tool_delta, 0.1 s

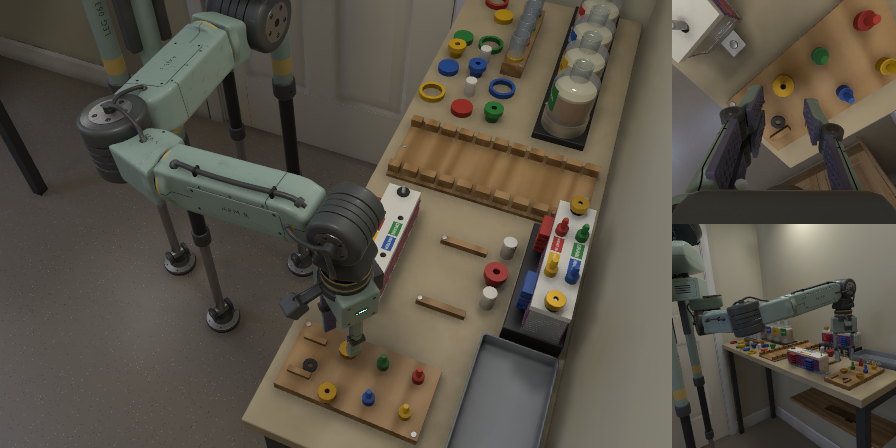R 7 800 443, 0 100 1, 46 1 -89, 39. Base. Camera 889, -1 78 62, 100 1 0

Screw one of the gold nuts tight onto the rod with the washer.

R465531514499499483500 B500500500
